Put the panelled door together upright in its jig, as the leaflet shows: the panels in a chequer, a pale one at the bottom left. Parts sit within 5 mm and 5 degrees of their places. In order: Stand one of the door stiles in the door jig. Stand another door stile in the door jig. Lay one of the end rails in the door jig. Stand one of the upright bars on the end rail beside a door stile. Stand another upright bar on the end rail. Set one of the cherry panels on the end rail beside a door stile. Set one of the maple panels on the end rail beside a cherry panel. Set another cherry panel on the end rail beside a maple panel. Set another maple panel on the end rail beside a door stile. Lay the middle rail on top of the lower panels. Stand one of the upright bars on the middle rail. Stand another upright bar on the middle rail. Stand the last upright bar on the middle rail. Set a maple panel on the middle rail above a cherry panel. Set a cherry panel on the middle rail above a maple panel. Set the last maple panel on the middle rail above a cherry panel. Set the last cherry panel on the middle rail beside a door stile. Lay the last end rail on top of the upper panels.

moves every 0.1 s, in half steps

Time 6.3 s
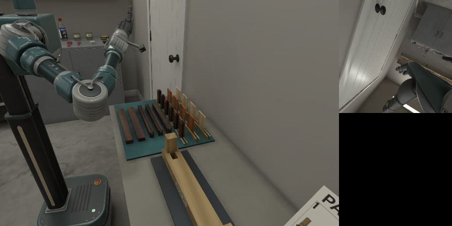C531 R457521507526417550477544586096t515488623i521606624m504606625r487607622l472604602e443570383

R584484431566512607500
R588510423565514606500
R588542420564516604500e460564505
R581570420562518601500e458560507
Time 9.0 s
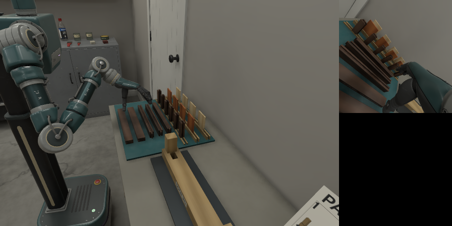C531 R466608450526594477593482533096t515488623i521606624m504606625r487607622l472604602e407607385

hold
hold
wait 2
Ri501500500r500495501
Rm501500500r500472499l501485506
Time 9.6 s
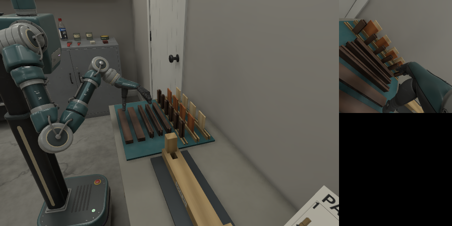C531 R465608450526594477593482533096t515488623i522606624m504606625r487603622l472604603e407607385

Ri502500500m502500500r501440477l505454502
Rr502442452l507437477
Rr505468448l506454454
Rr502494469l504483458
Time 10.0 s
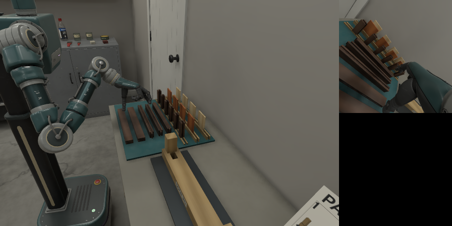C531 R465608450526594477593482533096t515488623i523606624m506606625r490540578l478539582e407607385

Rr500500490l501500481
Rr500500498l500502495
R495500503t500504501i500493501m500496500r500500498l500501497
R487508506t500510501i500487501m500490500
